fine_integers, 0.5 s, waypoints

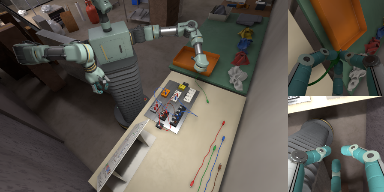R 435 -119 402, 0 0 -100, 0 -100 0, 23, tips 0 -19 146, 17 9 147, -17 10 147. L 295 647 181, -53 50 -69, -50 47 73, 10, tips 0 16 146, 12 1 143, -11 -1 143. Base. Camera 973 30 947, -59 9 -80, 29 95 -10
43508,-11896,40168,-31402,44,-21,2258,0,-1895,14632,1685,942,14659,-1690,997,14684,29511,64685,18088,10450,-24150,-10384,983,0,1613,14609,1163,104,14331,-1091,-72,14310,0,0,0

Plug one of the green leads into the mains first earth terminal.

43612,-11927,40110,-31400,45,-18,2266,0,-1903,14632,1697,938,14655,-1658,979,14669,36582,58115,17636,6289,-29884,-4404,0,0,1615,14605,-535,166,13453,438,174,13493,4,-2,3
